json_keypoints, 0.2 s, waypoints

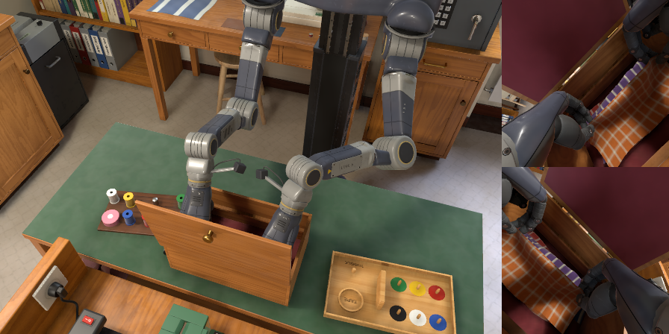R 662 -135 90, 0 1 -100, 96 26 1, 0, tips 17 33 123, 22 52 124, 7 45 124, -10 43 56, -22 42 51. L 648 56 88, -1 0 -100, -99 13 1, 0, tips 19 -37 122, 23 -55 124, 7 -44 124, -10 -43 56, -22 -42 51. Base. Camera 1179 239 1040, -61 -28 -75, -40 92 -2
{"right": {"points": [661.9, -136.0, 210.1, 652.7, -137.8, 90.0, 672.1, -132.5, 90.1], "thumb": [17.0, 33.4, 123.1], "index": [22.4, 52.2, 123.6], "middle": [7.1, 45.0, 124.4], "ring": [-10.1, 42.7, 55.8], "little": [-21.9, 41.7, 51.0]}, "left": {"points": [649.3, 55.2, 208.2, 638.4, 56.9, 88.3, 658.2, 54.2, 88.2], "thumb": [19.1, -37.5, 122.2], "index": [23.2, -55.0, 123.8], "middle": [6.8, -43.9, 124.1], "ring": [-10.4, -43.3, 56.1], "little": [-22.0, -41.7, 50.6]}, "base": [0.0, 0.0, 0.000]}

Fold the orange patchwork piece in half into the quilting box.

{"right": {"points": [667.2, -136.1, 206.1, 657.3, -138.1, 86.1, 676.5, -132.7, 86.1], "thumb": [16.5, 42.9, 120.8], "index": [22.0, 50.2, 122.9], "middle": [5.6, 39.8, 121.5], "ring": [-10.2, 42.6, 55.7], "little": [-21.5, 41.7, 51.0]}, "left": {"points": [652.2, 57.2, 204.2, 642.1, 58.4, 84.3, 661.9, 55.9, 84.2], "thumb": [16.2, -43.3, 120.5], "index": [22.9, -54.1, 122.6], "middle": [5.9, -40.3, 121.8], "ring": [-9.7, -42.7, 55.9], "little": [-21.6, -41.7, 50.6]}, "base": [0.3, -0.5, 0.000]}
